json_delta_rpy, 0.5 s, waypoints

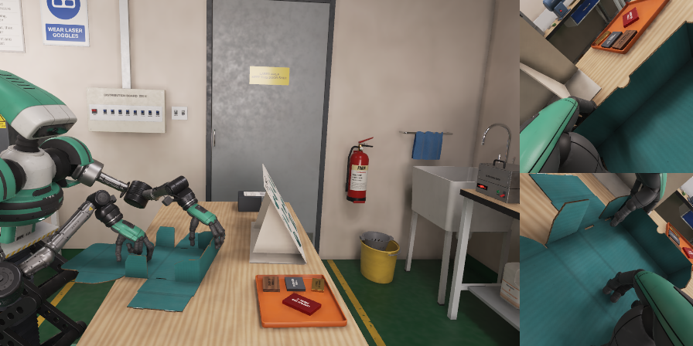R 438 -25 19, -5 -1 -100, 96 27 -5, 71, tips 15 4 125, 24 93 125, 6 88 124, -10 40 66, -21 39 60. L 650 79 43, 4 0 -100, -98 17 -4, 78, tips 15 0 125, 21 -92 125, 4 -93 125, -12 -93 122, -27 -94 107. Base. Camera 970 -1130 546, -11 97 -20, 99 12 3

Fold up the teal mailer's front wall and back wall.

{"right": {"position": {"x": -1.4, "y": -0.2, "z": -13.3}, "rotation": {"roll": -0.6, "pitch": 2.7, "yaw": 0.1}, "grip": 0.78, "thumb": {"thumb_x": 0.1, "thumb_y": -0.2, "thumb_z": 0.0}, "index": {"index_x": -1.0, "index_y": -0.4, "index_z": 1.1}, "middle": {"middle_x": 0.8, "middle_y": 8.2, "middle_z": 2.6}, "ring": {"ring_x": -0.1, "ring_y": -0.1, "ring_z": 0.5}, "little": {"little_x": 0.8, "little_y": 0.0, "little_z": -0.4}}, "left": {"position": {"x": -39.9, "y": 6.8, "z": 73.8}, "rotation": {"roll": 0.1, "pitch": -0.6, "yaw": -8.9}, "grip": 0.67, "thumb": {"thumb_x": 0.0, "thumb_y": 0.3, "thumb_z": -0.4}, "index": {"index_x": 0.8, "index_y": 6.9, "index_z": 0.8}, "middle": {"middle_x": 0.0, "middle_y": -0.5, "middle_z": 0.0}, "ring": {"ring_x": 0.0, "ring_y": 0.2, "ring_z": 0.0}, "little": {"little_x": -0.3, "little_y": -0.9, "little_z": 0.2}}}
